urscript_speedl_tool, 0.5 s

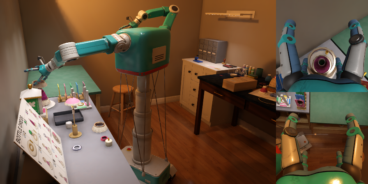R -100 200 1989, -67 73 -12, 20 34 92, 126, tips 0 -73 123, 72 0 123, 0 72 123, -72 0 123. L -702 440 1507, -84 50 19, -19 -61 77, 126, tips 0 77 121, 77 0 121, 0 -68 124, -65 0 124. Base. Camera 664, 0 34 94, 100 -1 0

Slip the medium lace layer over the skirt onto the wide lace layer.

speedl(in_tool([0.000, 0.000, 0.000, 0.00, 0.00, 0.00]), a=5) # right
rq_move(0) # right
set_thumb([0.000, 0.000, 0.000]) # right
set_index([0.000, 0.000, 0.000]) # right
set_middle([0.000, 0.000, 0.000]) # right
set_ring([0.000, 0.000, 0.000]) # right
speedl(in_tool([-0.089, -0.086, 0.068, 0.00, 0.00, 0.00]), a=5) # left
rq_move(20) # left
set_thumb([0.000, 0.000, 0.000]) # left
set_index([0.000, 0.000, 0.000]) # left
set_middle([0.000, 0.000, 0.000]) # left
set_ring([0.000, 0.000, 0.000]) # left
set_base([0.000, 0.000, 0.000])
